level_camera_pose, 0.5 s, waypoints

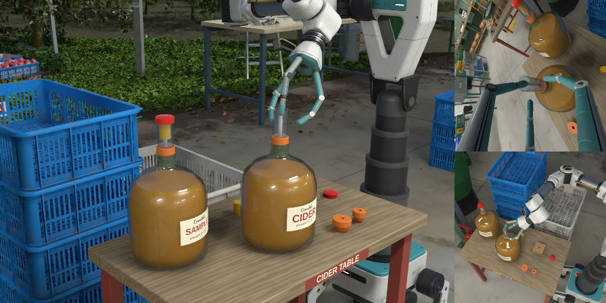R 134 369 1384, -38 68 -62, 36 73 58, 49, tips 0 -13 201, 35 20 200, -35 20 199. Camera 691, 0 32 95, 100 0 0
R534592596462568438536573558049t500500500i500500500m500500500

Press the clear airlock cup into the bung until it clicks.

R533591595463570439537571560051t500530490
